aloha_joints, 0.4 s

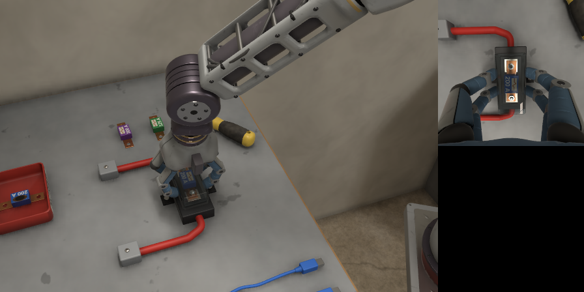R joints -6 21 112 -17 42 166, 833 4 44, 13 -19 -97, -84 -54 -1, 42, tips 18 -28 146, 18 29 146, -18 30 146, -18 -28 146. Torso joints 307. Base. Camera 643 572 715, 16 -69 -70, -97 -23 0
[-0.103, 0.370, 1.958, -0.303, 0.727, 2.896, 0.33, 0.018, -0.028, 0.146, 0.018, 0.029, 0.146, -0.018, 0.030, 0.146, -0.018, -0.028, 0.146, 0.307, 0.000, 0.000, 0.000]

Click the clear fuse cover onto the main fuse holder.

[-0.103, 0.368, 1.956, -0.300, 0.733, 2.894, 0.40, 0.018, -0.034, 0.146, 0.018, 0.035, 0.146, -0.018, 0.035, 0.146, -0.018, -0.035, 0.146, 0.307, 0.000, 0.000, 0.000]
